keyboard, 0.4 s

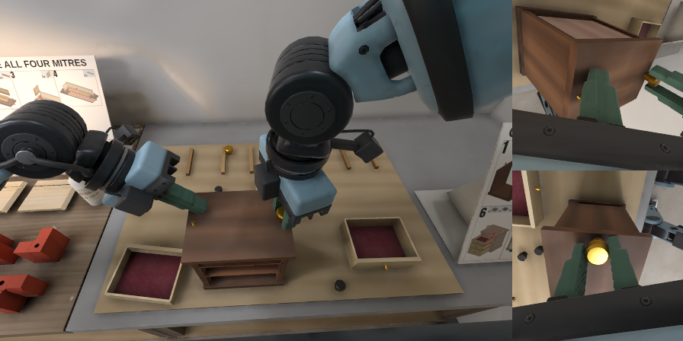R 44 321 184, -1 100 -1, 35 0 -94, 24. L -95 330 203, 68 73 3, 73 -68 3, 0. Base. Head -3 50. Camera 520, 0 77 64, 100 0 0

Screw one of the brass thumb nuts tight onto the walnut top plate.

R> f1 s1 q25 z14
